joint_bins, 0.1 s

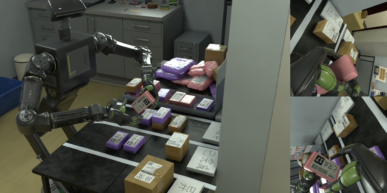R joints 49 49 -64 109 93 -30 95, 458 -17 227, -14 99 0, 71 10 -70, 96, tips 15 -10 124, 24 103 125, 6 103 125, -10 40 66, -21 39 59. L joints 44 57 -58 119 64 -28 129, 477 70 249, 14 -99 0, -71 -11 70, 60, tips 15 -11 125, 24 -85 125, 6 -86 125, -10 -43 56, -22 -41 51. Torso joints 415. Base. Camera 1384 -1252 1073, -51 74 -45, 83 56 -2

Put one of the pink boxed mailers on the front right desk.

128 128 128 128 128 128 128 255 128 128 128 128 128 128 128 128 128 128 128 128 128 128 128 128 128 128 128 128 128 128 121 128 128 128 128 128 128 128 128 128 128 128 128 128 128 128 128 128 128 128
